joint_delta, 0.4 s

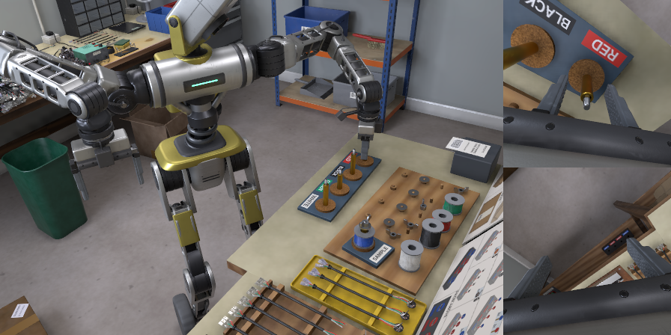R joints -13 127 21 118 -56 78 -145, 352 -305 291, 0 0 -100, 0 100 0, 110. L joints 95 117 -116 122 -104 73 -122, 206 478 57, 0 0 -100, -77 64 0, 54. Torso joints 420. Base. Camera 1229 -304 868, -77 29 -56, 39 92 -7

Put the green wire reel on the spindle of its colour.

R499500500499500500500500 L501491507495507506502509 B500500500
